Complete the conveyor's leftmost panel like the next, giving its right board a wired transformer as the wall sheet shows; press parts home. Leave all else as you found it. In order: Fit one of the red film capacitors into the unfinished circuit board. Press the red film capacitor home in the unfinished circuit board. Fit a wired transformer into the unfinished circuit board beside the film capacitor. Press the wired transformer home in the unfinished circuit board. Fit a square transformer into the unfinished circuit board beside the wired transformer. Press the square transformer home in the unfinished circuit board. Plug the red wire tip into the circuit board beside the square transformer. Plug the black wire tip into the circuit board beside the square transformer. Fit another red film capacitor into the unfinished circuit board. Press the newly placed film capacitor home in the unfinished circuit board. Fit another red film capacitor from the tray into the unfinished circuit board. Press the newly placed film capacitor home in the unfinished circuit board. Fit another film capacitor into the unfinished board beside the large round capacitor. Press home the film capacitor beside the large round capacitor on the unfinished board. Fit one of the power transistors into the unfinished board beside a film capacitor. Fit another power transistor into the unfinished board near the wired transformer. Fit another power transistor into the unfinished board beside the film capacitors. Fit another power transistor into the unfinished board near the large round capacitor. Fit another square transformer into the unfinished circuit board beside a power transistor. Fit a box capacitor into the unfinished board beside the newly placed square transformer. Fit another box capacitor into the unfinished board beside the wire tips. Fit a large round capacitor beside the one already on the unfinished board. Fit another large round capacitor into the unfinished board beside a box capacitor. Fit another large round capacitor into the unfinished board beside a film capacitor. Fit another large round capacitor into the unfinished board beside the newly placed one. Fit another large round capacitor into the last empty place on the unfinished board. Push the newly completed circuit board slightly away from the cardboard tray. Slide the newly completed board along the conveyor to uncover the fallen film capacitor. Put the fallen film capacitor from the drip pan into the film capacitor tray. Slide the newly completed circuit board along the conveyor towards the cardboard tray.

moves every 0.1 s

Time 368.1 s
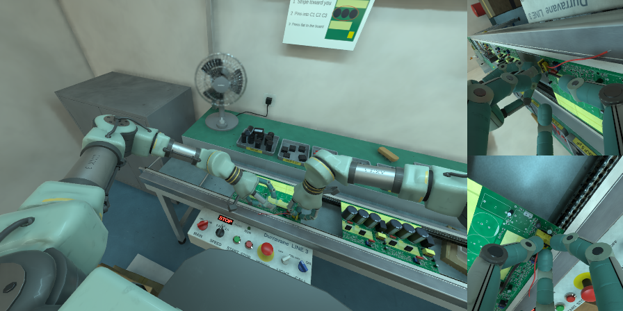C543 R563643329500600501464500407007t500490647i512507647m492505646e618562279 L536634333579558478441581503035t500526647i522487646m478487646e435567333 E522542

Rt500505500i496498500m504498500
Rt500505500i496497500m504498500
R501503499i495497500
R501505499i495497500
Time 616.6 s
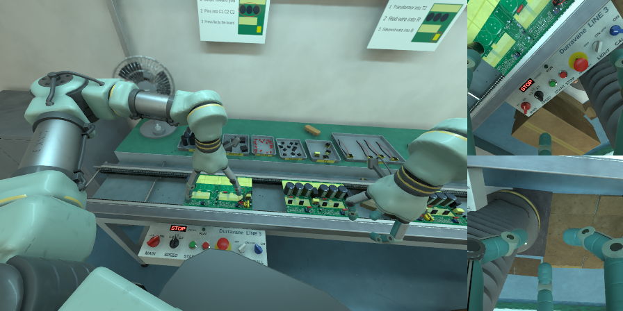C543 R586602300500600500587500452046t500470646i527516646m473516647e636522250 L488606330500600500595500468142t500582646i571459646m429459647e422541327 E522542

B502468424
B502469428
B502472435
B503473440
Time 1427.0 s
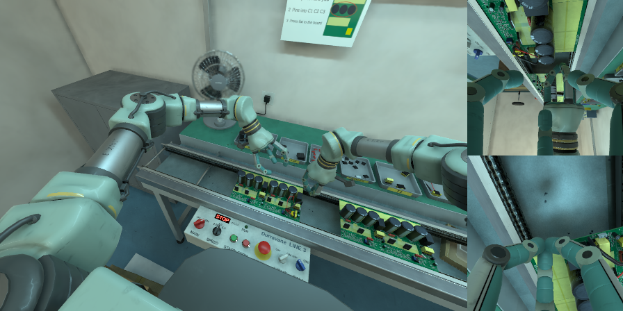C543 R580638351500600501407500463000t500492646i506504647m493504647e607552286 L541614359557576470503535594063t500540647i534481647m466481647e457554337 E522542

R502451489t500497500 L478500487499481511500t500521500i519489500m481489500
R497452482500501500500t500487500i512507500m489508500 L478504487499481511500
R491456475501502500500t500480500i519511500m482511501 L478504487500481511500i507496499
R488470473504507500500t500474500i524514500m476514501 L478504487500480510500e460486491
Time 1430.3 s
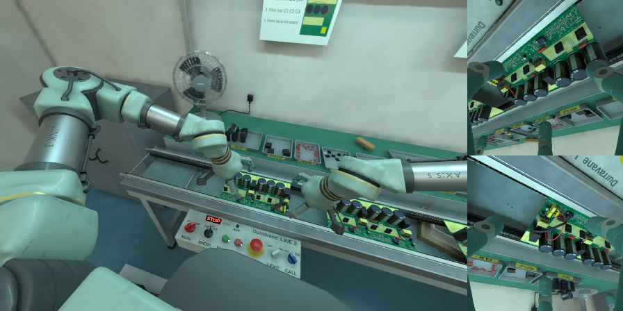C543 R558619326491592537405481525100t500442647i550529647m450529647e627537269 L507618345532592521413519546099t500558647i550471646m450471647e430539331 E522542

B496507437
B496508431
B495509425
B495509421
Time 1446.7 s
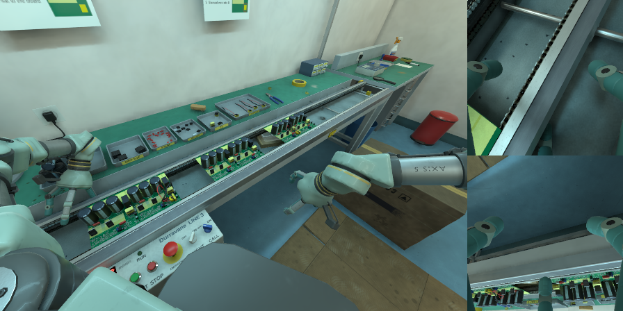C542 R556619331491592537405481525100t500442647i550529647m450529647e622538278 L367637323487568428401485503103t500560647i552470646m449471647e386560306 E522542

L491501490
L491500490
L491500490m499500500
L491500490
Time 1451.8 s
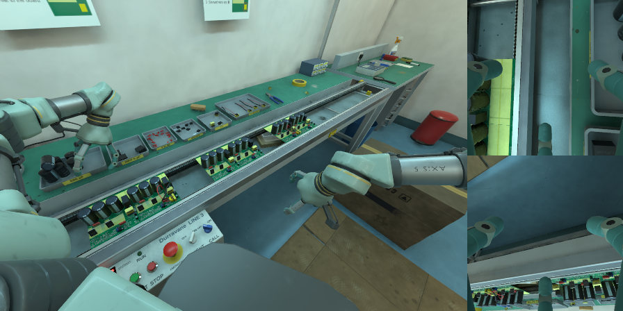C542 R556619331492592537405481525100t500442647i550529647m450529647e622538278 L381610353467583454411489543104t500560647i552470646m447470647e392547313 E522542

L513501530506518492500e503503503
L501506526506518490500
L497507524506519490500
L496507524506519491500
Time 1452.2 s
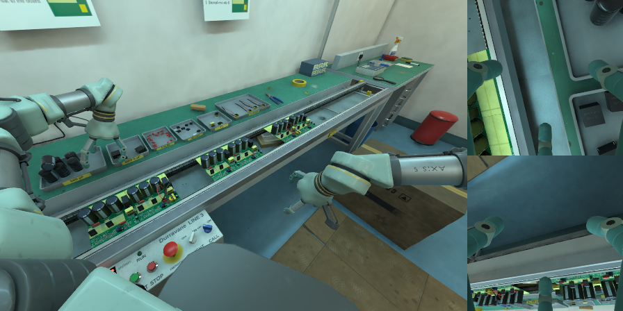C542 R556619331492592537405481525100t500442647i550529647m450529647e622538278 L383611366468590470424495565104t500560647i552470646m447470647e394548316 E522542

L497508524506519492500
L497508525506519493500
L497508523506519494500
L498506519506516495500
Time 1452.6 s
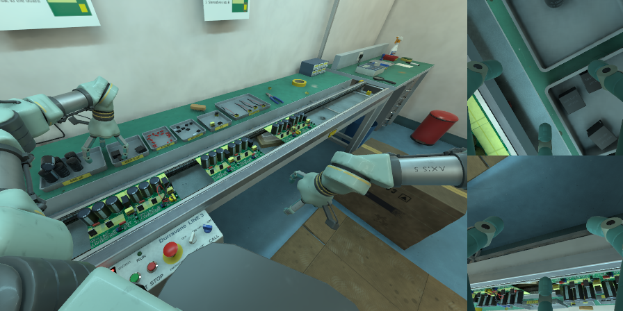C542 R556619331491592537405481525100t500442647i550529647m450529647e622538278 L381614375471594485442495581104t500560647i552470646m447470647e394549316 E522542

L499505514505512496500
L501502509503507498500
hold
hold
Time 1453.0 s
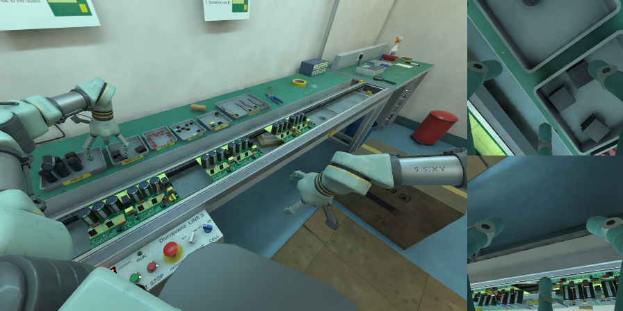C542 R556619331491592537405481525100t500442647i550529647m450529647e622538278 L380615378473596490448494585104t500560647i552470646m447470647e394550315 E522542

hold
L502501499
hold
L508499498500503498500t500496500i495503500m504502500
L520496496500507494500
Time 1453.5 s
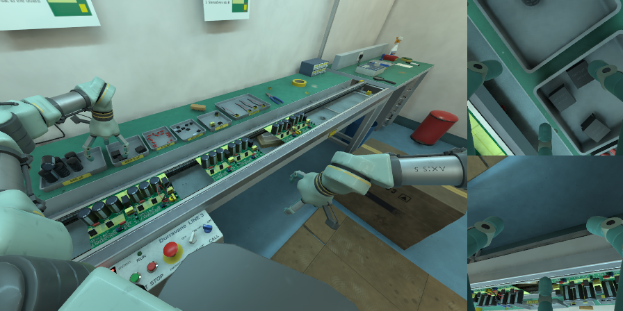C542 R556619331491592537405481525100t500442647i550529647m450529647e622538278 L381615378473596491449494586103t500560647i551471646m448470647e394550315 E522542

L531493494500510491500t500496500m504502500
L535491493500511489500i495502500m504503500
L536491493501512489500t500498500i495502500m504503500
L536491493501512489500t500498500i495502500m504503500
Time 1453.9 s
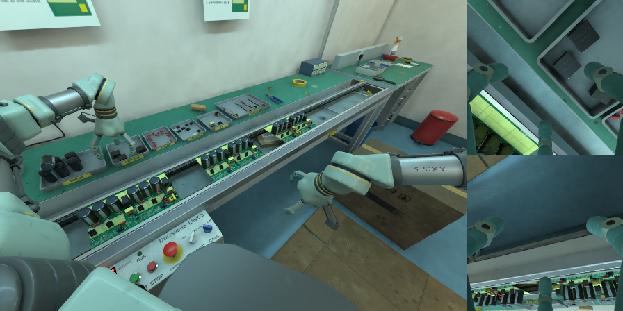C542 R556619331491592537405481525100t500442647i550529647m450529647e622538278 L392612376484599495461499592092t500556647i545474646m453473647e391550312 E522542

L536492493501512489500t500497500i496503500m505502500
L536492493502512489500t500497500i496503500m505502500
L534494494502511491500t500496500i496503500m505502500
L532497494501510493500t500496500i496503500m504503500
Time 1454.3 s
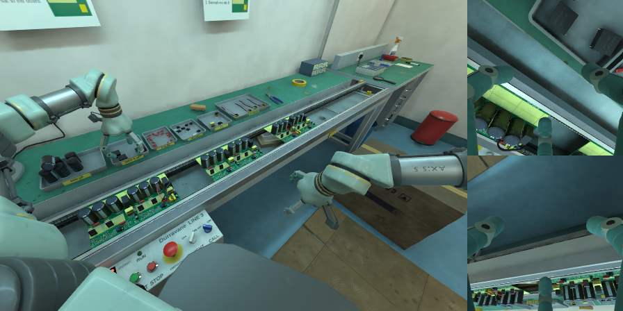C542 R556619331491592537405481525100t500442647i550529647m450529647e622538278 L405608374496600499475500597082t500552647i541477646m458475647e388550309 E522542

L531500495500510496500t500495500i496502500m504503500
L529502495500509498500t500495500i496502500m504503500
L529503496500509500500t500495500i496502500m504502500
L528503495500509500500t500495500i496502500m504502500
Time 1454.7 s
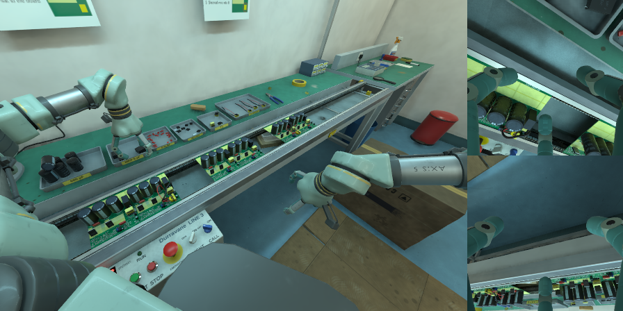C542 R556619331491592537405481525100t500442647i550529647m450529647e622538278 L416608372500600500487500599072t500546647i536479647m462479647e389550310 E522542

L528503495500509500500t500495500i496502500m504502500
L527504495500508500500t500495500i496502500m504502500
L528504496499508500500t500495500i496503500m504502500
L528504496499508500500t500495500i496503500m504503500
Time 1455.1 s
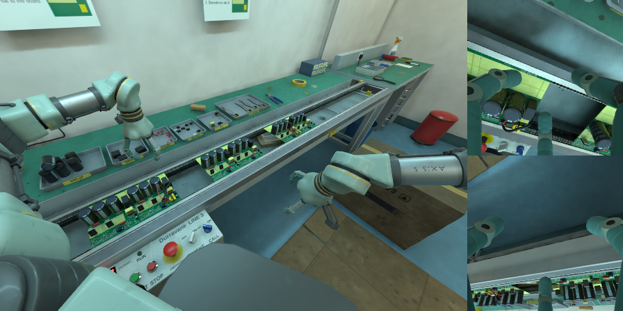C542 R556619331491592537405481525100t500442647i550529647m450529647e622538278 L425609370499600500498500600061t500540647i532481647m466481647e392550313 E522542

L528503496500509500500t500495500i496503500m504503500
L527503496500509500500t500495500i496502500m504503500e498498497
L527504496500509500500t500495500i496502500m505502500
L527504496499508500500t500495500i496502500m505502500
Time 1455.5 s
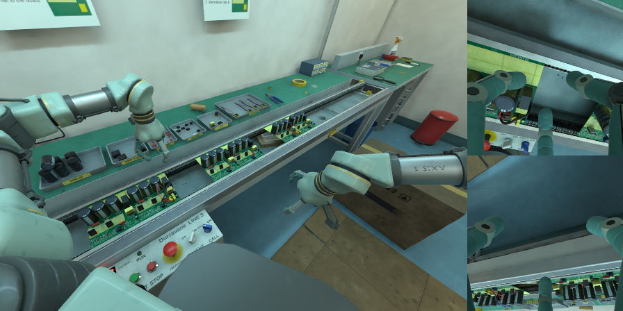C542 R556619331491592537405481525100t500442647i550529647m450529647e622537278 L435610368499600500510500600050t500534647i528484647m471484647e395548316 E522542

L528505495500509500500t500495500i496502500m505502500
L527506495500509499500t500495500i496502500m504503500
L523509496500508499500t500495500i496502500m504503500
L515512497t500495500i496502500m504503500
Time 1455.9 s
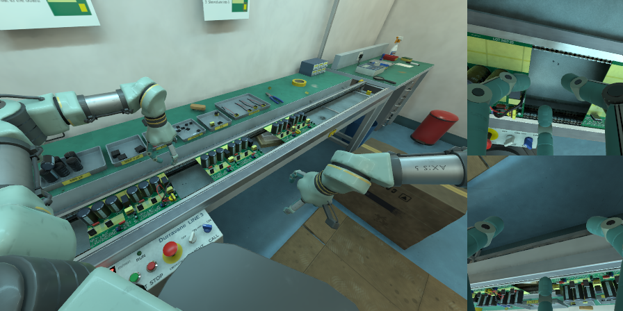C542 R556619331491592537405481525100t500442647i550529647m450529647e622537278 L444612366500600500521500598039t500528647i523487647m476486647e398548320 E522542

L508516497t500495500i496502500m505502500
L503518498t500495500i496502500m505502500
L500518499t500495500i496502500m505502500
L500518499t500495500i496503500m504503500
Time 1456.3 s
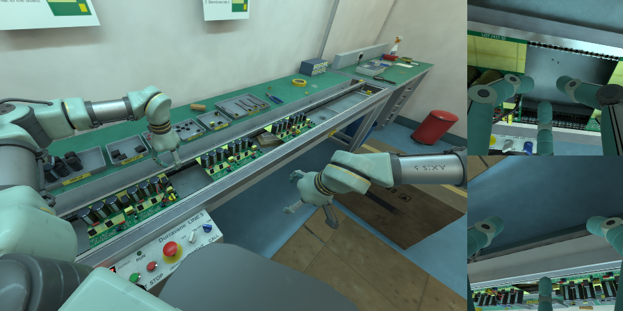C542 R556619331491592537405481525100t500442647i550529647m450529647e622537278 L446617365500600500522500598028t500522647i519489647m481489647e399550320 E522542

L500518499t500495500i496503500m504503500
L501518498t500495500i496503500m505503500
L500517498t500495500i496502500m505503500
L500516498t500495500i495502500m505503500
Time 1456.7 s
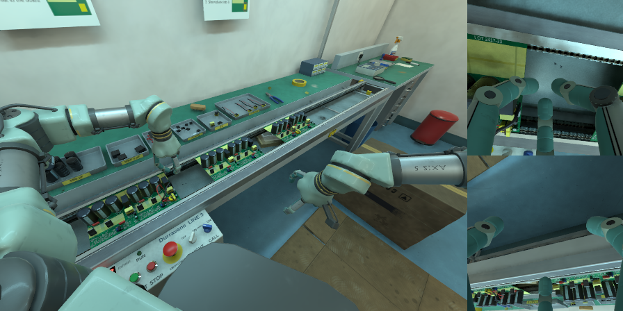C542 R556619331491592537405481525100t500442647i550529647m450529647e622537278 L445624364500600500522500598016t500516647i515492647m486492647e398553320 E522542

L500514499t500495500i495502500m505503500
L500512499t500495500i495503500m505503500
L500510499t500495500i495503500m505503500
L500509499t500495500i495503500m505503500
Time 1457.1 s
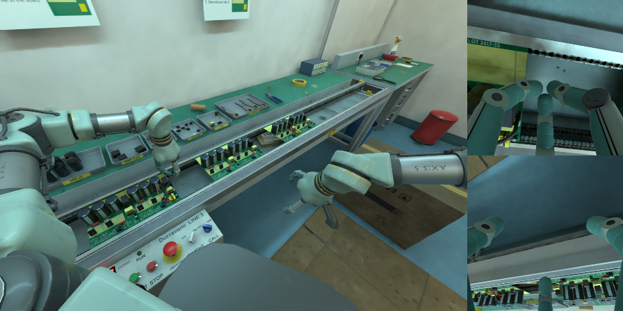C542 R556619331491592537405481525100t500442647i550529647m450529647e622537278 L445628364500600500522500598006t500511647i510494647m491495647e398554320 E522542

L500509499t500495500i495503500m505503500
L500509499t500498499i498501499m503501499
L500507499t500495498i494504497m507504496
L501505500t500494497i493504496
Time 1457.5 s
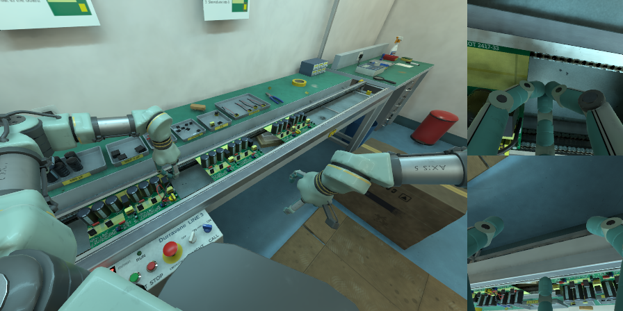C542 R556619331491592537405481525100t500442647i550529647m450529647e622537278 L444631363500600500522500598000t500508647i507496647m494496648e397556319 E522542

Lm507504496
Lt500495498
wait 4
Li494503497
Lt500496498
hold
Lm506503497
Li495504497
hold
hold
L500502499
L498502498
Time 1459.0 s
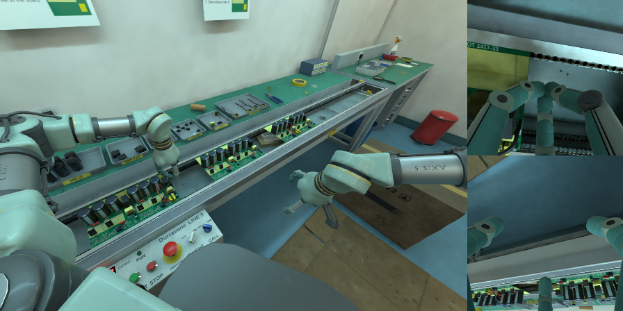C542 R556619331491592537405481525100t500442647i550529647m450529647e622537278 L444631363500600500522500598000t500507647i507496647m494496648e397556319 E522542

L496502497
L495501497
L495502496i495503497
L495502496
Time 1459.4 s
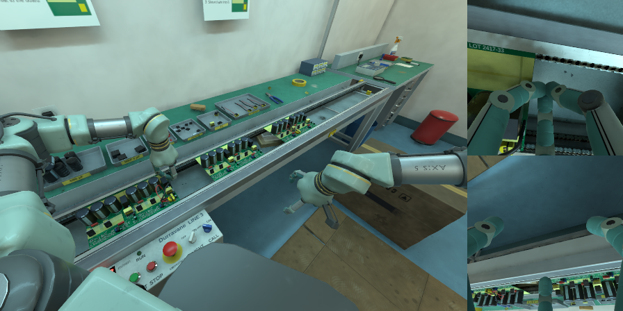C542 R556619331491592537405481525100t500442647i550529647m450529647e621537278 L442631362500600500522500598000t500508647i506497647m494497648e395556318 E522542

L495502496t500496497
L495502496i496502497
L495503496i496501498
L495503496t500496498i496501498
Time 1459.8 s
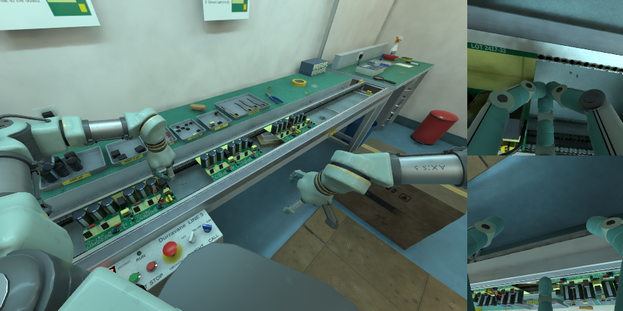C542 R556619331491592537405481525100t500442647i550529647m450529647e621537278 L440631360500600500522500598000t500508647i506498646m494497648e394556316 E522542

L495503496m506502497
L495503496
L495503496
L495503496t500496498m505502497
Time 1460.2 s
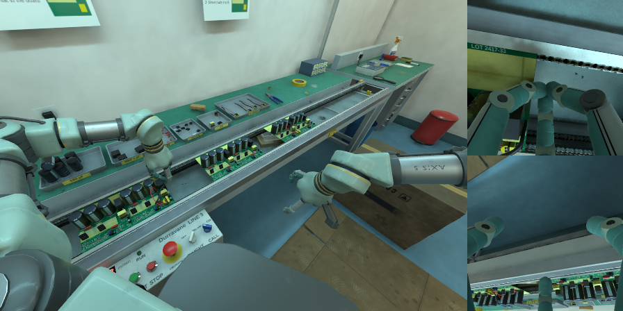C542 R556619331491592537405481525100t500442647i550529647m450529647e621537279 L438631359500600500522500598000t500508647i506498646m494497648e392556314 E522542

L495503496t500497498i497500498
L495503496
L495503496
L495502496
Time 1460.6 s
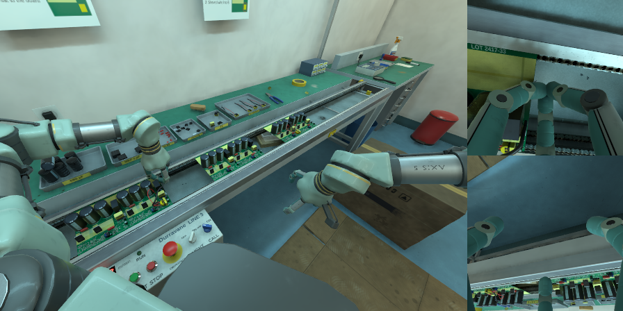C542 R555619331491592537405481525100t500442647i550529647m450529647e621537279 L436631358500600500522500598000t500509646i506498645m493497647e390556313 E522542

L495502496
L495502496
L495502496
L495502495m505502497
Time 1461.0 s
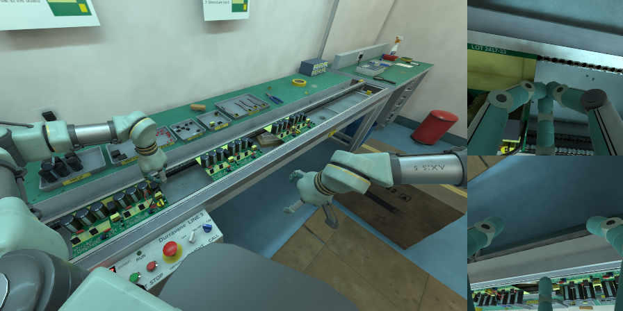C542 R556619331491592537405481525100t500442647i550529647m450529647e621537279 L434631356500600500522500598000t500509646i506497645m493497647e389556311 E522542

L495502495
L496503496m504502497
L496503496i497500499
L496502496
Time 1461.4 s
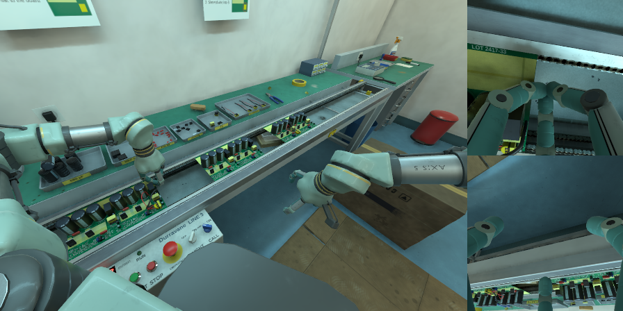C542 R556619331491592537405481525100t500442647i550529647m450529647e621537279 L432631355500600500522500598000t500509646i506498645m493497647e387556309 E522542

L495502496t500497498i498500499
L495502496
L496502496
L496502496t500498499
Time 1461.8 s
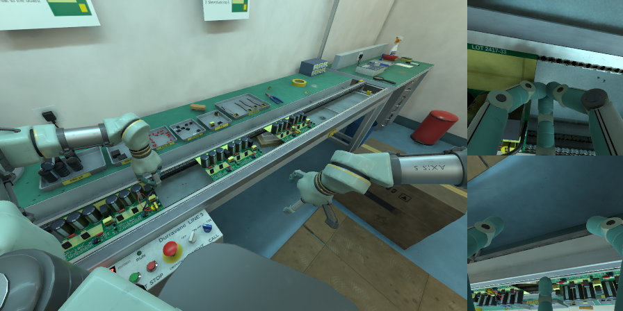C542 R556619331491592537405481525100t500442647i550529647m450529647e621537279 L430631353500600500522500598000t500509646i506498645m493497647e386556307 E522542

L496502496
L495502496
L496502496
L496502496
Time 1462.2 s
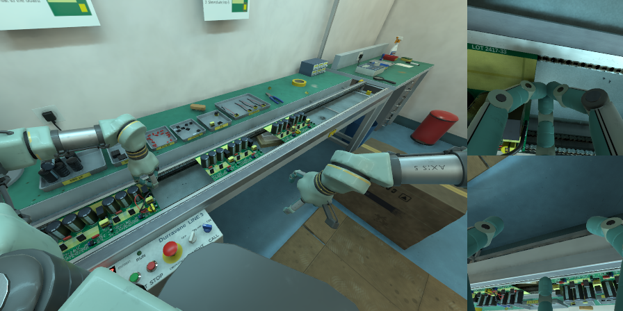C542 R556619331491592537405481525100t500442647i550529647m450529647e621537279 L428631352500600500522500598000t500509646i506498645m493497647e384556304 E522542

L496502496
L495502496i498499499
L496502496
L496502496
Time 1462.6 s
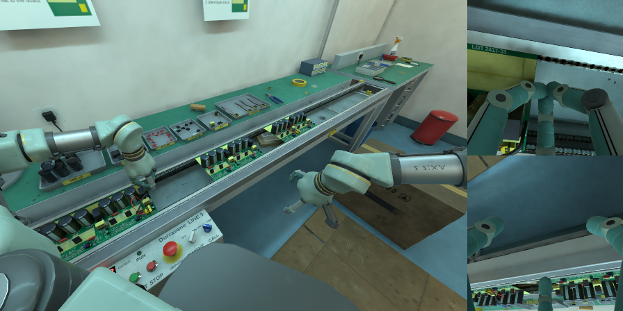C542 R556619331491592537405481525100t500442647i550529647m450529647e621537279 L426631350500600500522500598000t500509646i506498645m493497646e383557302 E522542

L496502496
L495502496m504502498
L496502496
L496502496
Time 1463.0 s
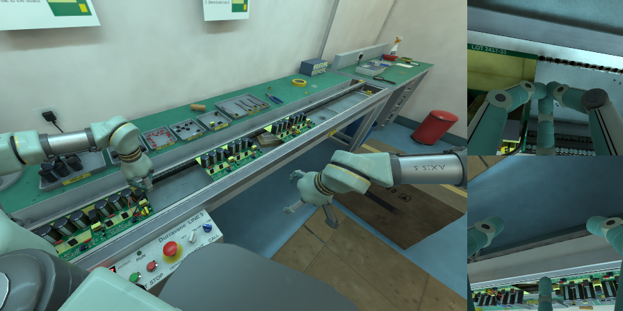C542 R556619331491592537405481525100t500442647i550529647m450529647e621537279 L424631349500600500522500598000t500509646i506498645m493497646e381557300 E522542

L496502496
L495502496
L495502496
L496502496
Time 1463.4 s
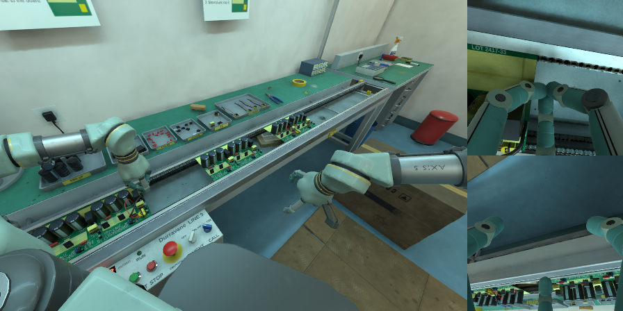C542 R556619331491592537405481525100t500442647i550529647m450529647e621537279 L422631347500600500522500598000t500509646i506497645m493497647e380557298 E522542

L496502496
L496502496
L495502496
L496502496
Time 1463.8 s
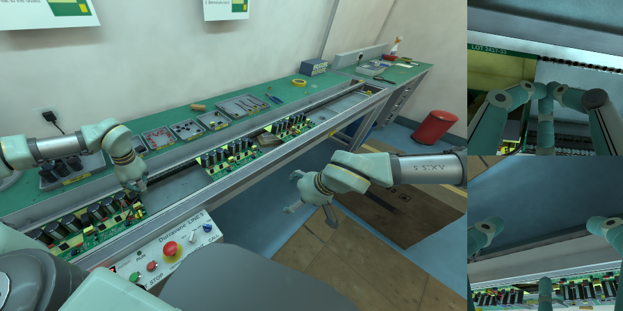C542 R556619331491592537405481525100t500442647i550529647m450529647e621537279 L420631346500600500522500598000t500509646i506498645m493497647e379557296 E522542

L496502496
L496502496
L495502496
L495502496
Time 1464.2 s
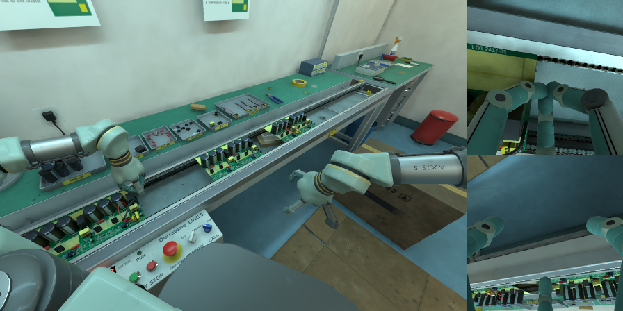C542 R556619331491592537405481525100t500442647i550529647m450529647e621537279 L418631344500600500522500598000t500509646i506498645m493497647e378557294 E522542

L496502496i499499500
L496502496
L496502496m503502498
L496502496
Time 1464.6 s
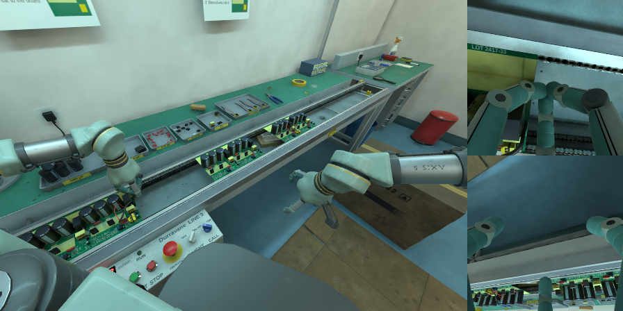C542 R556619331491592537405481525100t500442647i550529647m450529647e621537279 L416631343500600500522500598000t500509646i506498645m493497647e377557291 E522542

L496502496
L496502496
L495502496m504502498
L495502496
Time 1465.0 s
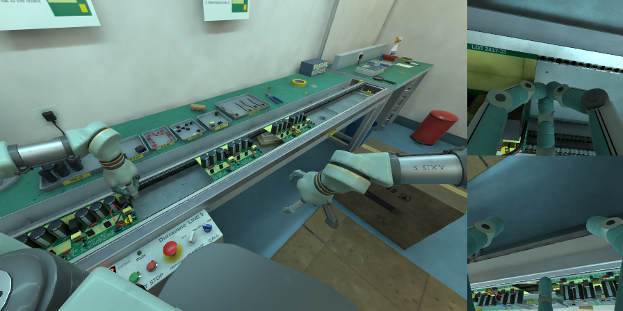C542 R556619331491592537405481525100t500442647i550529647m450529647e621537279 L414631341500600500522500598000t500509646i506498645m493497646e376557289 E522542

L495502496
L496502496
L496502496
L496502496
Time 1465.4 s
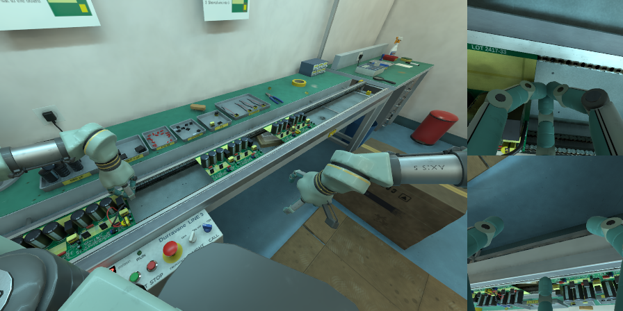C542 R556619331491592537405481525100t500442647i550529647m450529647e621537279 L412631340500600500522500598000t500509646i506498645m493497646e375557287 E522542

L495502496
L495501496
L496501496
L496502496t500498499
